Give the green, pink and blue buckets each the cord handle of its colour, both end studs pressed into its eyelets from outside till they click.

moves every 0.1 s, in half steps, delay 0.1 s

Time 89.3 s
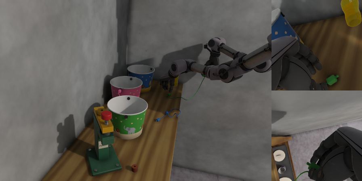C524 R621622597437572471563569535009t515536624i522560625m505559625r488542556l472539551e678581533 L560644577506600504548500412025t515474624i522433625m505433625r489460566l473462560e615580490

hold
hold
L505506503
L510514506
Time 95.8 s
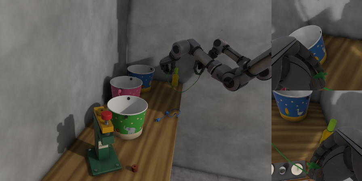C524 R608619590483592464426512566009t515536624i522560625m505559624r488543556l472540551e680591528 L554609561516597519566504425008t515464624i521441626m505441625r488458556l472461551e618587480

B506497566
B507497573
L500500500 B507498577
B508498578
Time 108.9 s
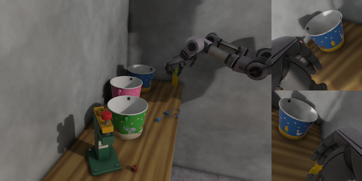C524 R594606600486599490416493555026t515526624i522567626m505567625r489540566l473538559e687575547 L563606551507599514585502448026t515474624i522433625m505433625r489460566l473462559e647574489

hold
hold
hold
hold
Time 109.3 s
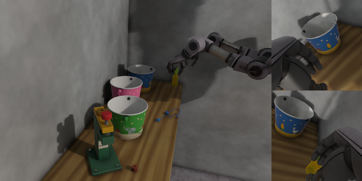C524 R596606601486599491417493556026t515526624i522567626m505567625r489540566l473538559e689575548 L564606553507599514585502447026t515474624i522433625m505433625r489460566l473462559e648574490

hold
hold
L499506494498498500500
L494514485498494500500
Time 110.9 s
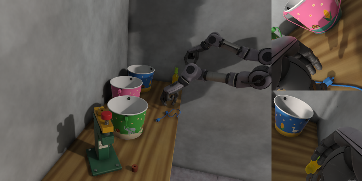C524 R596606602486599491417493556026t515526624i522567626m505567625r489540566l473538559e689575548 L552642515501600492600500503026t515474624i522433625m505433625r489460566l473462559e645581479

L496508493
hold
hold
hold
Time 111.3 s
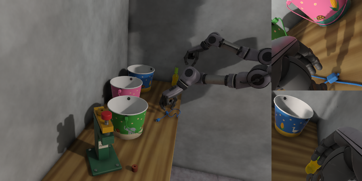C524 R596606602486599491417493556026t515526624i522567626m505567625r489540566l473538559e689575548 L551644514500600492600500506026t515474624i522433625m505433625r489460566l473462559e644581479

L501508506501498506500
L501520512504496509500
L503534514504496509500
L501538512504496507500
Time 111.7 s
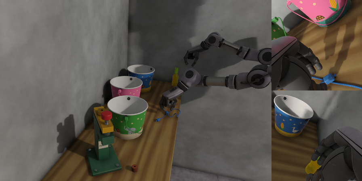C524 R596606602486599491417494556026t515526624i522567626m505567625r489540566l473538559e689575548 L551648515496600493600505508026t515474624i522433625m505433625r489460566l473462559e645580479

L500530508
L500516502
hold
hold
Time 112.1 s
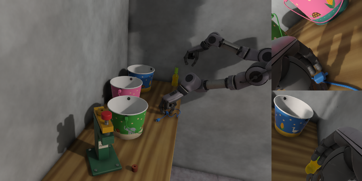C524 R596606602486599491417493556026t515526624i522567626m505567625r489540566l473538559e689575548 L551652516494600494599507510026t515474624i522433625m505433625r489460566l473462559e643578480

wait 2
Lt500498500i500504500m500503500
Lt500496500i500505500m500504500
Li500505500m500504501
Lt500497501i499505500m500504501
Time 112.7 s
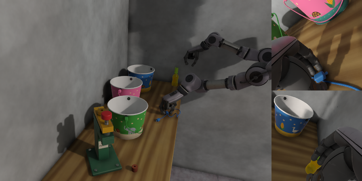C524 R596606602486599491417493556026t515526624i522567626m505567625r489540566l473538559e689575548 L551652516494600494599507509020t515472624i522436625m505436625r489460566l473462559e643578480

Lt500497500i499505500m500505500
Lt500496500i499506500m500506500
Lt500495500i499506500m500506500
Lt499500500i500503500m500503500
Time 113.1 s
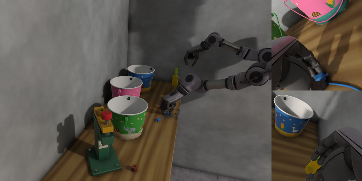C524 R596606602486599491417493556026t515526624i522567626m505567625r489540566l473538559e689575548 L551652516494600494599507509013t515469624i521442626m505441626r489460566l473462559e643578480

Lt500491498i500506498m500505498
L500502500t502481494i499511496m500509495r500500497l500500498
Lt503475491i499513495m500512494
Lr500500497l500500497
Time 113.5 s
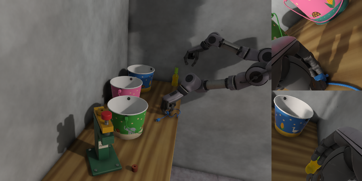C524 R596606602486599491417493556026t515526624i522567626m505567625r489540566l473538559e689575548 L551652516494600494599506509009t515468625i521445626m505444625r489460564l473462558e643578480

L500498500r500500497
L500492500500502502500l500500498
L506480507502504500500r500500497l500500498
L514462517503504495500
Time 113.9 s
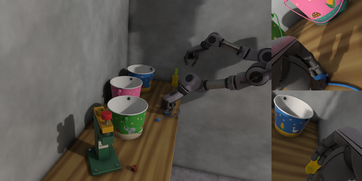C524 R596606602486599491417493556026t515526624i522567626m505567625r489540566l473538559e689575548 L551651516494600494599507509008t515468625i521445626m505444625r489460561l473462556e643579480

L527450537505506488500r500499497l500499498
L545450559508510482500
L559454576509512477500
L565458583510512475500r500499499l500499498
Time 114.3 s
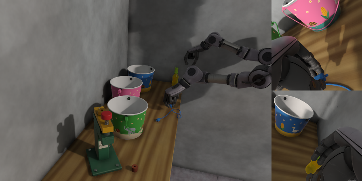C524 R596606602486599491417493556026t515526624i522567626m505567625r489540566l473538559e689575548 L557643524501600499600499504008t515468625i521445626m505444625r488459558l473462553e649582482

L563458584510512475500
L562458580510512473500
L563458582510514473500r500499499l500499499
L560460578509512475500
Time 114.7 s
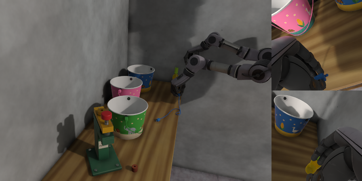C524 R596606602486599491417493556026t515526624i522567626m505567625r489540566l473538559e689575548 L571634542519598506598481495008t515468625i521445626m505444625r488458557l472461551e652577490

L548468563506510480500
L530482538503506487500
L514492517502504491500
L505498505
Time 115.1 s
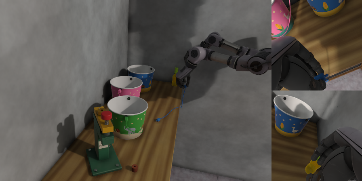C524 R596606602486599491417493556026t515526624i522567626m505567625r489540566l473538559e689575548 L581627556534594509594467486008t515468625i521445626m505444625r488457556l472460551e651569497

hold
hold
hold
hold
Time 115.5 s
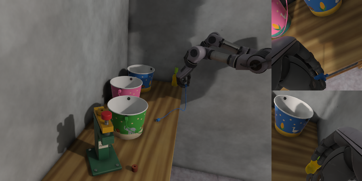C524 R596606602486599491417493556026t515526624i522567626m505567625r489540566l473538559e689575548 L582627556535593509593466485008t515468625i521445626m505444625r488457556l472460551e651569497

L498500499
hold
L498500500
hold
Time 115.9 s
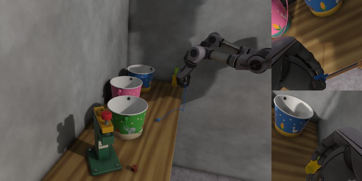C524 R596606602486599491417493556026t515526624i522567626m505567625r489540566l473538559e689575548 L581627556535593509593466485008t515468625i521445626m505444625r488457556l472460551e651569497

hold
hold
hold
hold
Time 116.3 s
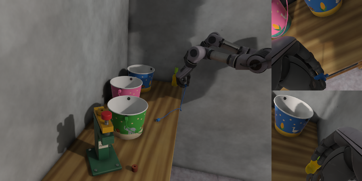C524 R596606602486599491417493556026t515526624i522567626m505567625r489540566l473538559e689575548 L581627556535593509593467485008t515468625i521445626m505444625r488457556l472460551e651569497

hold
hold
hold
hold
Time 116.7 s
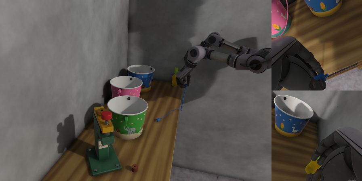C524 R596606602486599491417493556026t515526624i522567626m505567625r489540566l473538559e689575548 L581627556535593509593466485008t515468625i521445626m505444625r488457556l472460551e651569497

hold
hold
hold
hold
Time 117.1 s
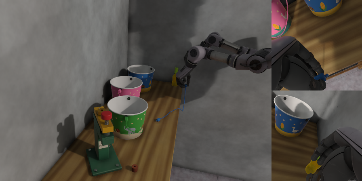C524 R596606602486599491417493556026t515526624i522567626m505567625r489540566l473538559e689575548 L581627556535593509593466485008t515468625i521445626m505444625r488457556l472460551e651569497

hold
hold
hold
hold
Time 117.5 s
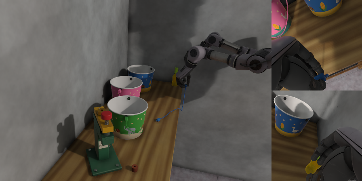C524 R596606602486599491417493556026t515526624i522567626m505567625r489540566l473538559e689575548 L581627556535593509593466485008t515468625i521445626m505444625r488457556l472460551e651569497

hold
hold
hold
B501502502
B501509508
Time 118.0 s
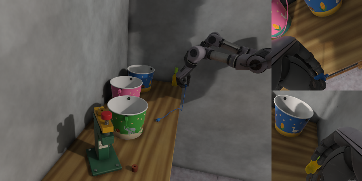C524 R596606602486599491417493556026t515526624i522567626m505567625r489540566l473538559e688575548 L581627556535593509593466485008t515468625i521445626m505444625r488457556l472460551e650569497

B502520517
B503533528
B504544538
B504553546
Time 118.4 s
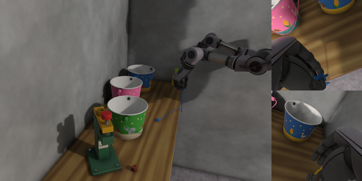C524 R586606590487599490415494552026t515526624i522567626m505567625r489540566l473538559e681575540 L573627544535593511594466490008t515468625i521445626m505444625r488457556l472460551e645569487

B504559551
B504564555
B505566557
B505565557
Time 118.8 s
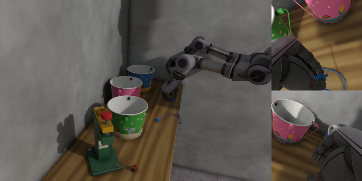C524 R556606547488599488408494538026t515526624i522567626m505567625r489540566l473538559e657575512 L550627499533593516594467504008t515468625i521445626m505444625r488457556l472460551e630569455

B504563555
B504557549
B504551544
B503540535
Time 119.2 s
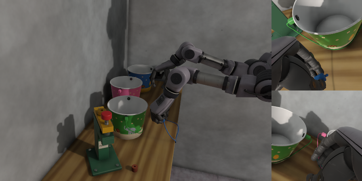C524 R531606495490599487403494523026t515526624i522567626m505567625r489540566l473538559e637574478 L533627448530593521592466519008t515468625i521445626m505444625r488457556l472460551e619569417

B502530527
B502518516
hold
hold
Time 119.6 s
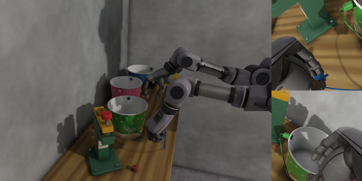C524 R522606467491599486401494515026t515526624i522567626m505567625r489540566l473538559e628575459 L528627420528593523590466527008t515468625i521445626m505444625r488457556l472460551e616569396

hold
hold
hold
hold
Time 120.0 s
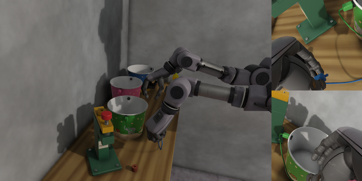C524 R522606468491599486401493515026t515526624i522567626m505567625r489540566l473538559e629575459 L528627421528593523590466526008t515468625i521445626m505444625r488457556l472460551e616569397

hold
hold
hold
hold
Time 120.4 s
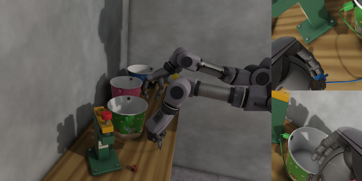C524 R522606468491599486401493515026t515526624i522567626m505567625r489540566l473538559e628575459 L528627421528593523590466526008t515468625i521445626m505444625r488457556l472460551e616569397

hold
R506504507500504500500
R512514516502512500500
R529536536503526497500
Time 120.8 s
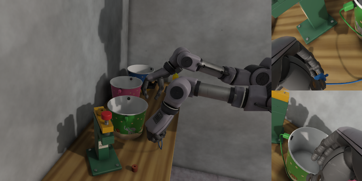C524 R522606469491599486402493516026t515526624i522567626m505567625r489540566l473538559e629575459 L528627421528593523590467526008t515468625i521445626m505444625r488457556l472460551e616569397

R542556554503536495500
R548574565503542495500
R542580566503540497500
R538588567503536497500
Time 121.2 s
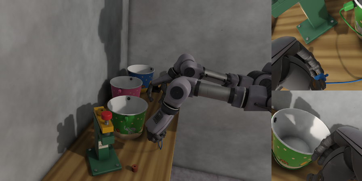C524 R531619481491599490409496542026t515526624i522567626m505567625r489540566l473538559e637584461 L528627421528593523590466526008t515468625i521445626m505444625r488457556l472460551e616569397

R534590566503532495500
R529590563503528493500
R522580557502524491500
R514554540501516494500
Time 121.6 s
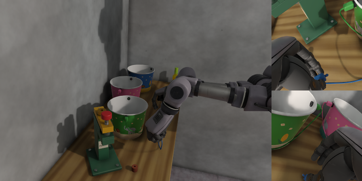C524 R537638495493600494421498561026t515526624i522567626m505567625r489540566l473538559e639587467 L528627421528593523590466526008t515468625i521445626m505444625r488457556l472460551e616569397

R507528521501508496500
R504512507
hold
R500500500
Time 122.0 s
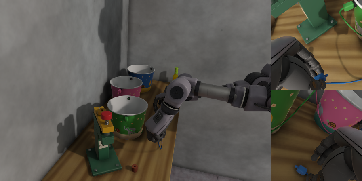C524 R539644499496600495425500566026t515526624i522567626m505567625r489540566l473538559e639586469 L528627421528593523590467526008t515468625i521445626m505444625r488457556l472460551e616569397

hold
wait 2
R497506495
R492514492
R489524490
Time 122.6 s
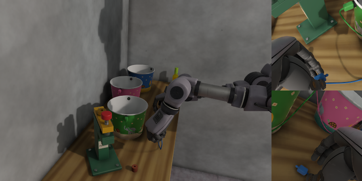C524 R538645499496600495424500565026t515526624i522567626m505567625r489540566l473538559e638586469 L528627421528593523590466526008t515468625i521445626m505444625r488457556l472460551e616569397

R490530492
R495530495
R497528497
R500518500
